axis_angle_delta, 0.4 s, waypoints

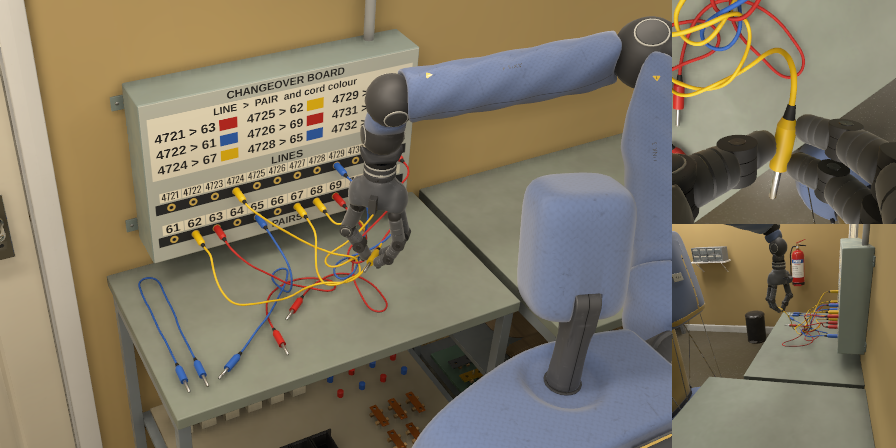R 721 -162 175, -3 2 -100, -70 -72 1, 9, tips 0 -16 176, 15 17 177, -15 13 177. Base. Camera -484 616 1312, 69 -40 -60, -48 -88 3

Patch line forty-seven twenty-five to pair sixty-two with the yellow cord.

position: 3.0 3.9 2.3; rotation: 0.00 -0.01 -1.00 31.6; gripper: 0.0; thumb: 0.0 1.8 -0.8; index: 0.0 -1.3 -0.5; middle: 0.0 -1.2 -0.5
base: 0.0 0.0 0.0
